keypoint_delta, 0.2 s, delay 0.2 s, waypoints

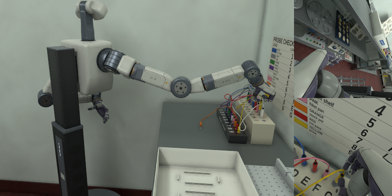R 578 414 1204, 2 96 27, 100 -3 2, 10, tips 18 29 107, 18 64 108, 6 43 74, -9 41 67, -22 39 59. L -299 576 1449, -24 4 -97, -87 -46 20, 96, tips 15 12 123, 21 -106 124, 4 -106 125, -13 -107 122, -28 -104 102. Base. Camera 591, 0 31 95, 100 -1 0

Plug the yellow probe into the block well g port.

R500501499508500500490500500t500505499i501492500m500500499r500500500l501500499 L500499500500502500500502500 B500500500
